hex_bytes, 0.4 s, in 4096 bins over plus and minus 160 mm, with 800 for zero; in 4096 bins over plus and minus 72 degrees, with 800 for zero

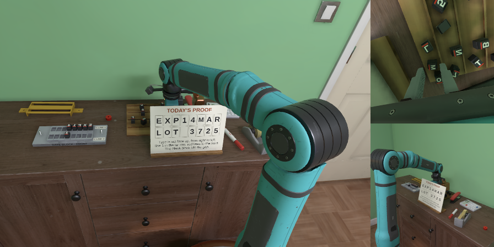R 1 687 826, 0 100 -1, -10 1 99, 31. Camera 745, 6 64 76, 100 -9 0

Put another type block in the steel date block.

8017FA8FA7F47FF7FFB88
